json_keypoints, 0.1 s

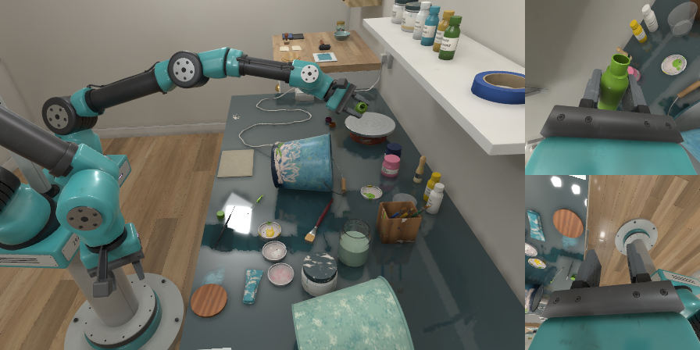R 463 -401 958, 0 0 -100, -86 -50 0, 43. L 1004 200 1011, 86 -28 -42, -51 -45 -74, 34. Camera 799 -784 1490, -10 80 -60, 99 8 -6
{"right": {"points": [463.0, -401.0, 1077.9, 490.3, -385.5, 957.9, 436.1, -417.0, 957.9]}, "left": {"points": [900.9, 233.3, 1062.4, 990.5, 187.7, 991.5, 1018.0, 212.0, 1031.5]}}

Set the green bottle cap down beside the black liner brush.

{"right": {"points": [463.0, -400.9, 1077.9, 490.4, -385.4, 958.0, 436.2, -417.0, 957.9]}, "left": {"points": [900.8, 233.3, 1062.4, 991.6, 188.8, 993.2, 1016.9, 211.1, 1029.9]}}
